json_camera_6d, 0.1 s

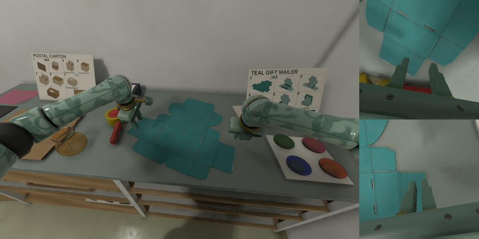R 249 73 570, 10 47 88, 97 15 -19, 11. L -190 13 618, 7 57 82, -19 81 -55, 39. Base. Head 5 43. Camera 1390, 0 -73 -69
{"right": {"position": [0.249, 0.073, 0.570], "rotation": [0.217, -0.869, 0.445, 0.971, 0.145, -0.191], "gripper": 0.011}, "left": {"position": [-0.190, 0.013, 0.618], "rotation": [0.980, 0.115, -0.160, -0.186, 0.812, -0.553], "gripper": 0.039}, "base": [0.000, 0.000, 0.000], "head": [0.088, 0.757]}

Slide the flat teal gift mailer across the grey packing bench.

{"right": {"position": [0.238, 0.070, 0.604], "rotation": [0.257, -0.922, 0.288, 0.953, 0.194, -0.231], "gripper": 0.000}, "left": {"position": [-0.181, -0.013, 0.666], "rotation": [0.965, 0.157, -0.208, -0.233, 0.877, -0.421], "gripper": 0.014}, "base": [0.000, 0.000, 0.000], "head": [0.089, 0.757]}
